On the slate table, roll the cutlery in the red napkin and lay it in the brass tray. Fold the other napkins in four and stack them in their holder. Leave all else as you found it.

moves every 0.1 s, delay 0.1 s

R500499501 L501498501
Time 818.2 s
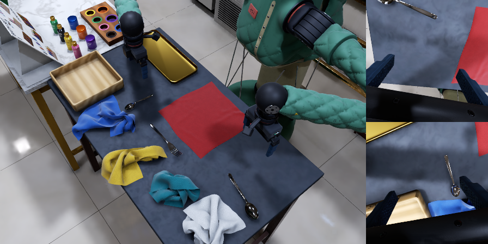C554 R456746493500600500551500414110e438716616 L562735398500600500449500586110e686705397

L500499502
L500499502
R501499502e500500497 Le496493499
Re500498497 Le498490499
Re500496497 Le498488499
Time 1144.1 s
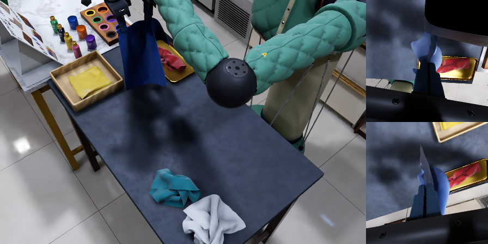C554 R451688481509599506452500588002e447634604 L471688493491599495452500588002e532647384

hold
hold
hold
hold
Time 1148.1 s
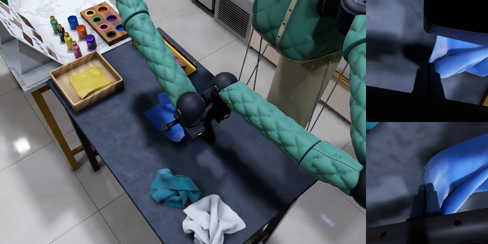C554 R507757416496597523440480577002e455664512 L526757430480598509441480579002e622684336

R515523484503500502500 L514523484503500502500
R512522486502500502500 L512521487503500502500
R509519489501500502500 L510519488502500502500
R508517491502500502500 L508517491502501502500
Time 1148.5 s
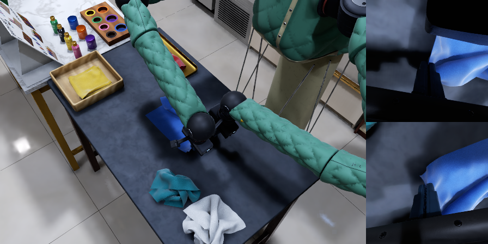C554 R512767410493596526441475576002e462670501 L531767424477596513442475578002e635686335

R507514493 L507514494502500502500
R505509495501499501500 L505510496501500501500
R503505498 L503506497
R501502500500500501500
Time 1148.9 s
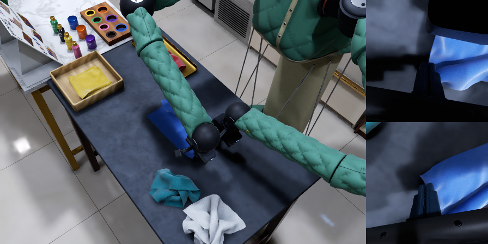C554 R515772407492595529440472575002e465673497 L533772421476596515443473577002e639687335

hold
hold
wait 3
R500499502 L500499503e497498499
hold
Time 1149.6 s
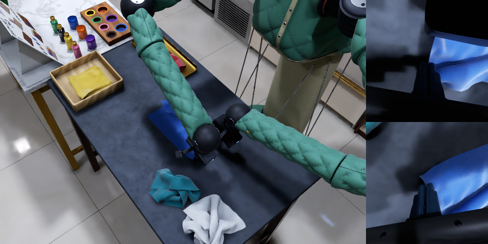C554 R515772407491595528441472576002e465673496 L533772421476596515443473577002e639687335

hold
hold
hold
R501498501500500500507 L500498501500500501507
R501497501500500500521 L500497501500500500521
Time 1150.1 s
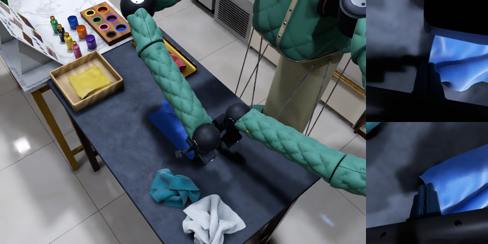C554 R514773407491595528441472576002e465673496 L533772421476596515443473577002e639687335

R501494500 L501495500500500500500
R501491500500500500506 L501491500500500500527
R501488500 L502488499
R500484501498501499500 L503484499498501499500
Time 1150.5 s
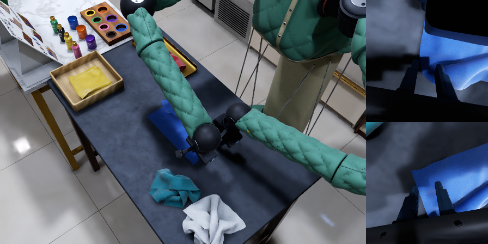C554 R515770407492595529441472576029e465672496 L533770421475596516443473577029e640685335

R496477503494504497500 L504479499494504497500
R491472506490508495500 L504476499490507495500
R487473510489511494500 L503476499488511494500
R484477513490513495500 L502479499489514494500e478485498
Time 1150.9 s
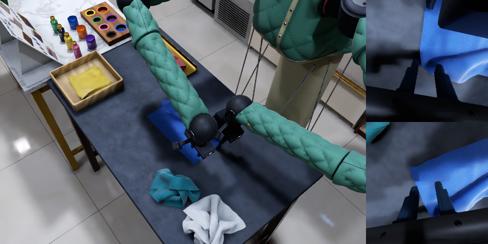C554 R512761408498598520446482582029e458668507 L534762419481598508448483583029e636681334

R482483516493516498500 L499484497492516495500
R481487518495518500500e487496527 L496487494495517496500
R481490520497518500500 L495490494496517496500
R480490522497518500500 L492491494497518497500
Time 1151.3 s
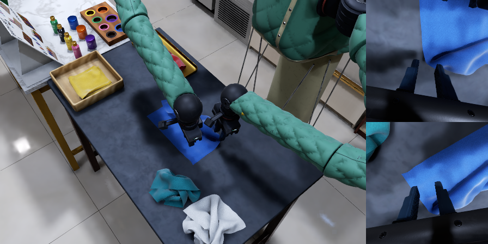C554 R504754415504600509469493595029e451666522 L533755417489599501471496596029e630676334

R479492523498519501500 L490493494498518498500
R478494524498519501500 L489494494498518498500
R480495523499519501500 L490494494498518497500
R480496523499519501500 L490495494498518497500
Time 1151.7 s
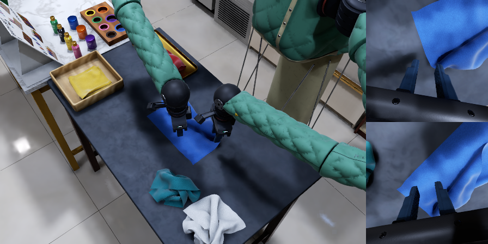C554 R496752423505600505493496600029e446664536 L529753415492600501494499600029e626674334

R481497522500519501500 L489497494499518498500e487494501
R481498522500519501500 L489498494499518498500e488494500
R482499522500519501500 L489499494499518498500e487496501
R483501522500518501500 L490500495499518498500e488499501
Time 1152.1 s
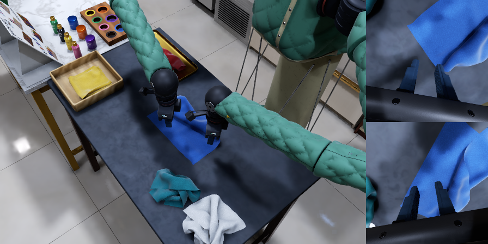C554 R487752432504600503521496598029e444664547 L524753411496600501520500598029e622671334

R482503522501518501500 L488501495499519498500e485500502
R483504521501518501500 L488503495500519498500e485499502
R483505521501519501500 L488505494500518498500
R484507520500519501500 L488505495500518499500
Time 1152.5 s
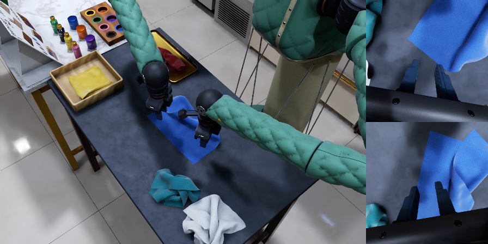C554 R480753441504600503546496589029e442664557 L519754409499600501546499589029e617670334

R484508521500519501500e499505517 L487507495500519499500
R485509521500518501500 L487508495500519499500
R484509520500518501500 L487509495500518499500
R486511518500516501500 L488509496500517499500
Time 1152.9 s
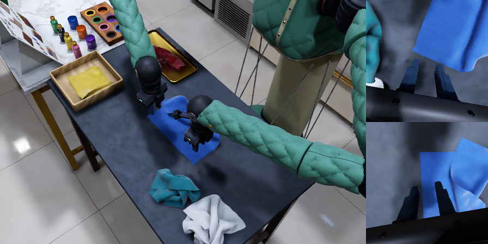C554 R472758450503600502571496571029e442666566 L513758406501600502571498571029e612670335

R489508514501513500500 L491506497500513499500
R494505510501508500500 L494504498500508499500
R498502505500504500500
L500499501500501500500
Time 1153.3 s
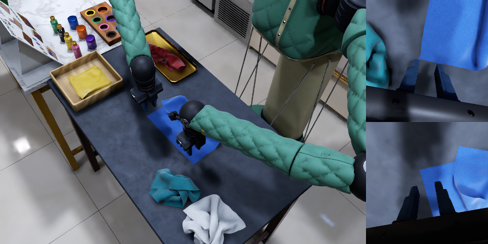C554 R469761454503600503579496561029e442668571 L510761404503600502579496561029e610671336

hold
R500498501
hold
R500501501 L500500501
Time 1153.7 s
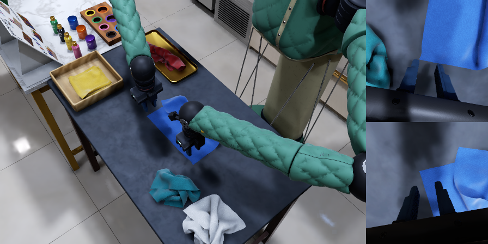C554 R469761454503600502580496560029e442668571 L510761405503600502580496560029e610671336

R500504501 L500503500
R500509501 L500509499
R500513500 L500514499
R500517500 L500517499
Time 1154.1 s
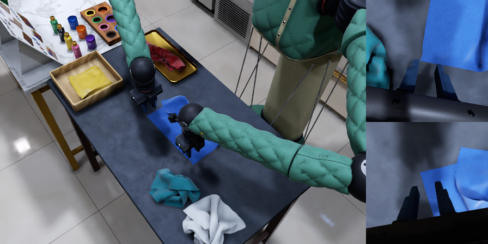C554 R469765454503600502580496560029e442670570 L510765404503600502580496560029e609673336

R500519501e501511492 L501519499
R500519501 L501518500e493509502
R500515500 L501515501
R501512501 L500511501
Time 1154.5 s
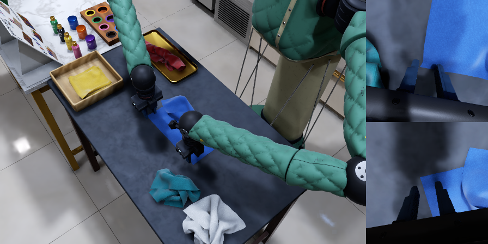C554 R469773453503600502580496560029e442674568 L510773403503600502580496560029e608676337

R501509502 L501509501
R501506502 L500506501
R501504501 L500504501
hold
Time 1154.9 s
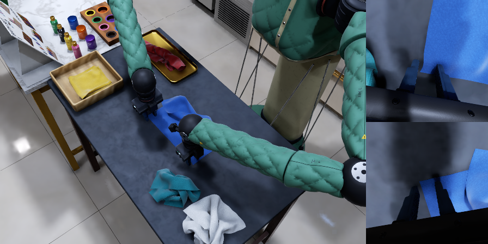C554 R469776453503600502580496560029e442676568 L510776403503600502580496560029e608678337

hold
R500499501
hold
R500499501500500500496 L501498501500500500496
R501499502 L501498502
R502499502500500500491 L502498502500500501495
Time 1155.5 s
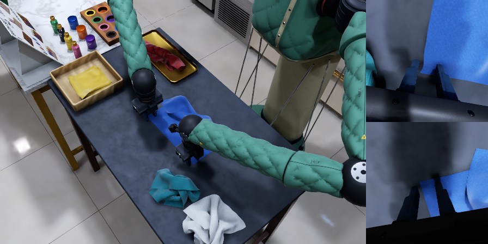C554 R469777453503600502580496560029e442676568 L510776403503600502580496560025e608678337

R502499503 L502499503
R503499503500500500492 L503499503500500500492
R503499503 L502498503
R503499503500500500497 L503498503500500500497
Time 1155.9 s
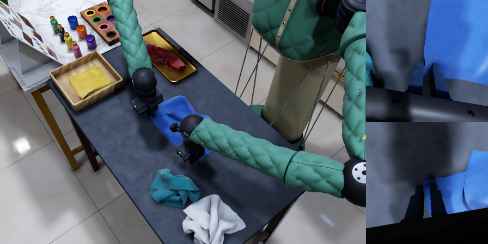C554 R469777454503600503580496560012e442676568 L511776404503600502580497560012e609678337

hold
R503499502500500500495 L503499503500500500495
R503499503 L503499503500500500495
R503499503 L503502503
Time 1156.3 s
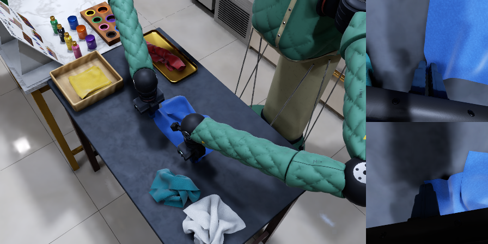C554 R471776455503600503580496560000e442676568 L512776404502600502580497560006e609678337

R502499503 L503502503
R502499502 L503502503
L503502502500500500490
hold
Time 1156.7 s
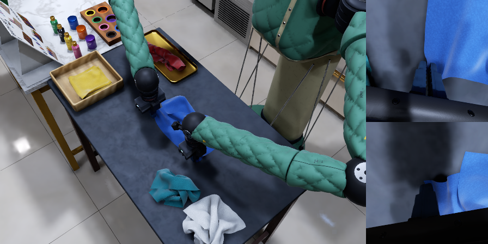C554 R471776455503600503580496560000e442676569 L512775405502600502580497560004e610678337

hold
L501503501
hold
hold
R501496502 L501501501
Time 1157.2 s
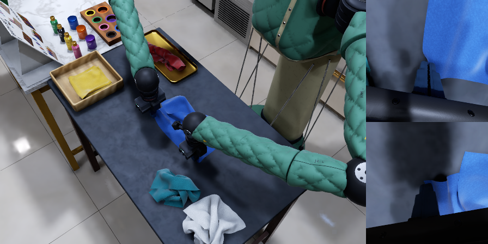C554 R471776455503600503580496560000e442676569 L512775405502600502580497560002e610678337

R501494502499500500508
R500491501 L501499501
R500489501500500500526 L501498501
R499489500500500501500 L501498501
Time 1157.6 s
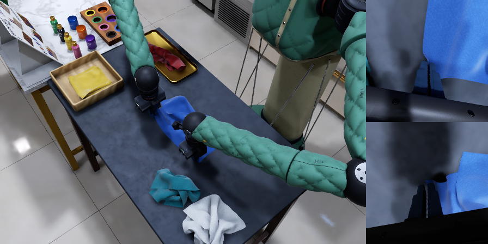C554 R471774455503600502580496560017e442675570 L513775405502600502580497560002e610678337

R498492499499500501510 L501497501
R498495499499500501500
R498496500
hold
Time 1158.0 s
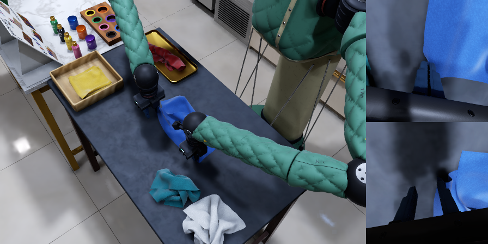C554 R470772455502600501580497560036e442674570 L513775405502600502580497560002e610678337

hold
hold
R501496501
R501494502
R503493504e500497497
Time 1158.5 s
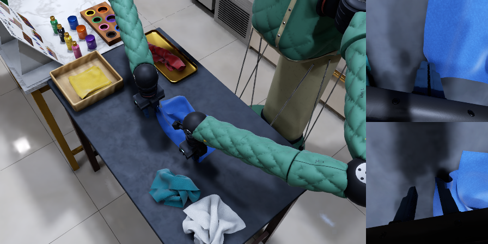C554 R470771454502600501580498560036e442673570 L513775405502600502580497560002e610678337

R506495506
R506500505
R504506504
R501508501
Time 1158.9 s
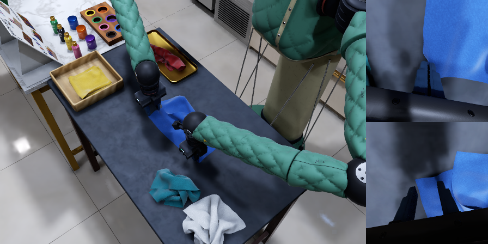C554 R472770456502600501580498560036e442673571 L513775405502600502580497560002e610678337

R498508499
R496507498 L500498501
R495506498
R496506498
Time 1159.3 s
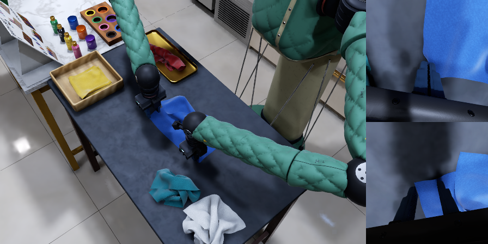C554 R471774455502600501580497560036e442675570 L513775405502600502580497560002e610678337

R497505498
R498504499
R499503500
hold
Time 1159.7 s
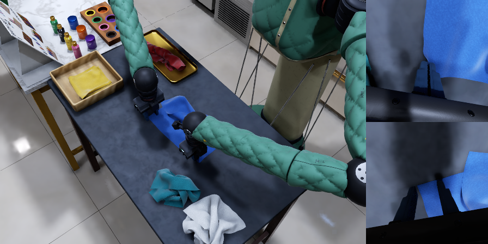C554 R470776454502600501580497560036e442676569 L513775405502600502580497560002e610678337

hold
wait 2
R501499501500500500496
R501499502500500500492
R502499502
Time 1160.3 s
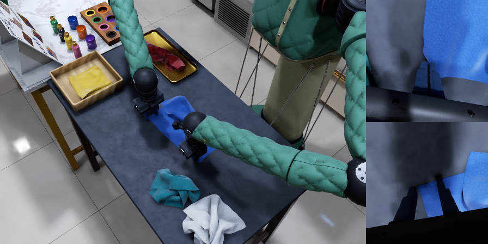C554 R470777454502600502580497560028e442676569 L513775405502600502580497560002e610678337

R502499502500500500494
R502499503
R502499503500500500497
R503499503
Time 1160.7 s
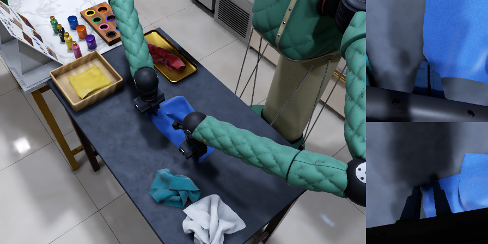C554 R470777455502600502580497560019e442676569 L513775405502600502580497560002e610678337

hold
hold
hold
R502499502500500500494
R503499503500500500491
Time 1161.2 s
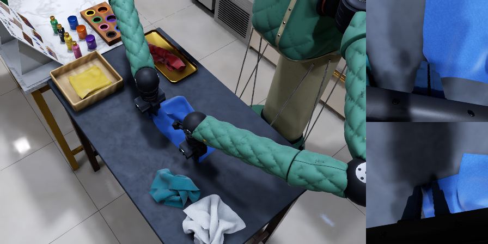C554 R471777455502600502580497560013e442676569 L513775405502600502580497560002e610678337

R503499503
R503499503500500500495
R503499503500500500495
R503499503
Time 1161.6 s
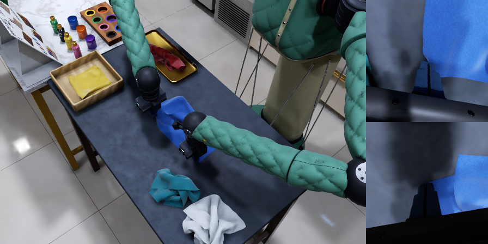C554 R472776456502600502580497560002e442676570 L513775405502600502580497560002e610678337

R502499503
hold
R501499502
hold
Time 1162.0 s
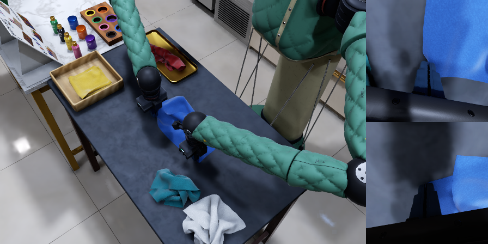C554 R473776456502600502580497560002e442676570 L513775405502600502580497560002e610678337

hold
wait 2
R500496501 L501497502
R501493502 L501494502499500500500
R502488502499500501500e499494499 L501489503
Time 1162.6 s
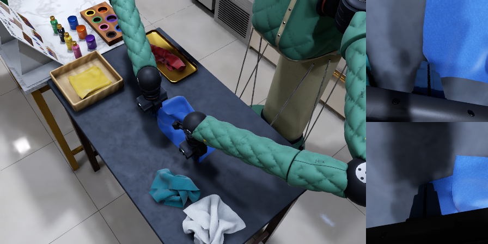C554 R473776456502600502580497560002e442676570 L513774405502600502580497560002e610677337

R502483503 L501484504499500501500
R502478503499500501500 L502480504499500501500
R502473503 L502476504499500501500e498489499
R502472503 L501473504499500501500
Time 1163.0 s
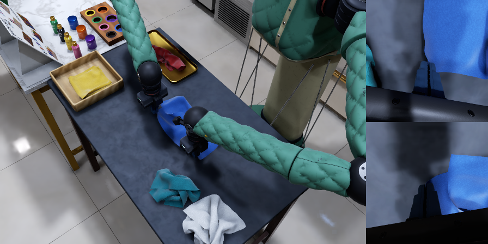C554 R473768457501600501580499560002e442671572 L513768406501600501580499560002e611674336

R501470502499500501500 L500471504499500501500
R500466502 L499468503
R499459503500500500500e499480503 L498461503
R498457503e499477503 L498457503
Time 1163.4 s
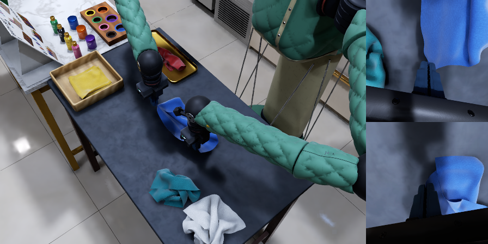C554 R473755458500600500580500560002e441663575 L513755407500600500580500560002e612668335

R497455503 L497456503
R497456503 L496456503e493482501
R496457503 L495456503e492480501
R495456502 L494455502e492481501
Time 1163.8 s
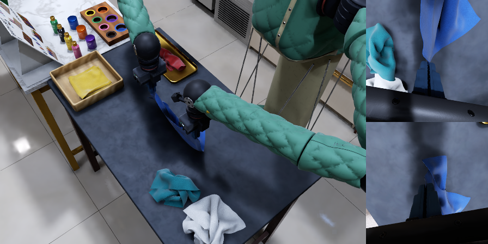C554 R472737458500600500580500560002e441653578 L511737408500600500580500560002e612659335

R495457501 L494456501
R494456500 L493456499
R493458499 L493457498
R491459498 L491459498e492483502
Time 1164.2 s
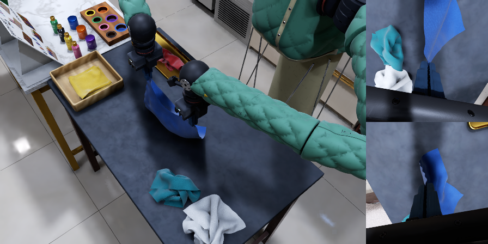C554 R470719458500600500580500560002e442645581 L509719408500600500580500560002e611653335

R489459496 L488459496e490481503
R486462494e502484492 L485462494
R482467491 L481467491
R479479488 L478479488
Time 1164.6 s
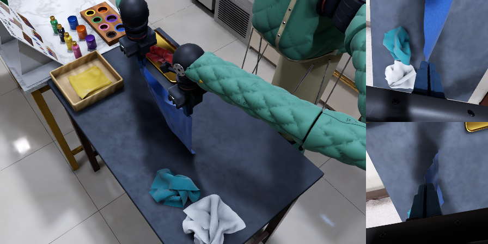C554 R464703456500600500580499560002e443637580 L503703405500600500580500560002e608645336

R478492487 L477491486
R480499488 L481499488
R484500490 L485500491
R491499494 L490499494
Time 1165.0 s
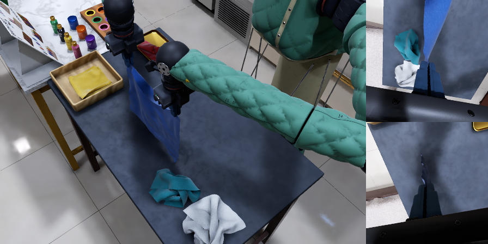C554 R455700450501600501580499560002e443638576 L494700399500600500580499560002e604645337

R496498497 L495498497
R498498500
L500498501
hold
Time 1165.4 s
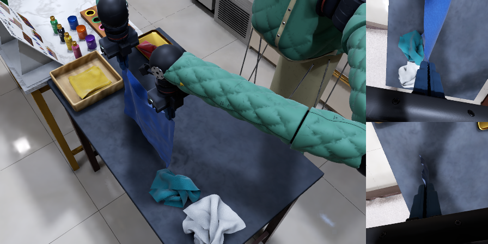C554 R453700449500600500580499560002e443638575 L492700398500600500580500560002e603645337

R500499501
hold
hold
hold
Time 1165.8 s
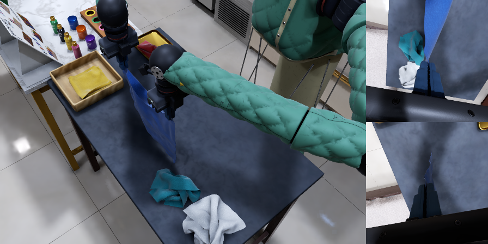C554 R453701448500600500580499560002e443638575 L491700397500600500580500560002e603645337

hold
hold
hold
hold
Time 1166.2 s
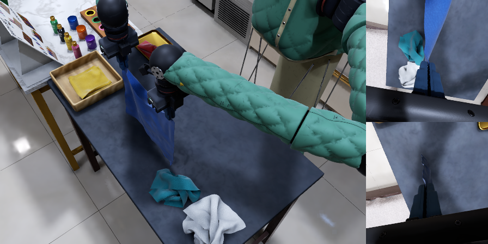C554 R453700448500600500580499560002e443638575 L492700397500600500580500560002e603645337

hold
hold
hold
hold
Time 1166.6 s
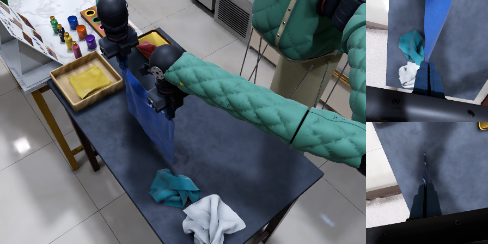C554 R453700448500600500580499560002e443638575 L491700397500600500580500560002e603645337

hold
hold
hold
hold
